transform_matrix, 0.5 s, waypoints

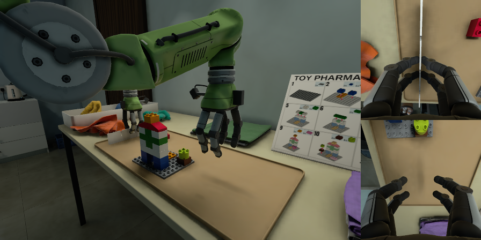R 454 -210 865, 0 0 -100, 100 8 0, 55, tips 18 -35 147, 18 35 147, -18 35 146, -18 -35 147. L 458 263 805, 0 0 -100, 8 -100 0, 0, tips 18 6 146, 18 -9 146, -18 -9 146, -18 6 147. Base. Camera 118 -455 1031, 63 74 -24, 75 -66 -3
right matrix: -0.082 0.997 0.002 0.454 0.997 0.082 -0.002 -0.210 -0.002 0.002 -1.000 0.865; gripper: 0.055; thumb: 0.018 -0.035 0.147; index: 0.018 0.035 0.147; middle: -0.018 0.035 0.146; ring: -0.018 -0.035 0.147
left matrix: 0.997 0.077 -0.001 0.458 0.077 -0.997 0.000 0.263 -0.001 0.000 -1.000 0.805; gripper: 0.000; thumb: 0.018 0.006 0.146; index: 0.018 -0.009 0.146; middle: -0.018 -0.009 0.146; ring: -0.018 0.006 0.147
base: 0.000 0.000 0.000

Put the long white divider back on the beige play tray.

right middle: -0.018 0.034 0.147; ring: -0.018 -0.034 0.146
left matrix: 0.997 0.077 -0.002 0.458 0.077 -0.997 0.000 0.264 -0.002 0.000 -1.000 0.805; gripper: 0.013; thumb: 0.018 0.015 0.146; index: 0.018 -0.017 0.146; middle: -0.018 -0.018 0.146; ring: -0.018 0.015 0.147
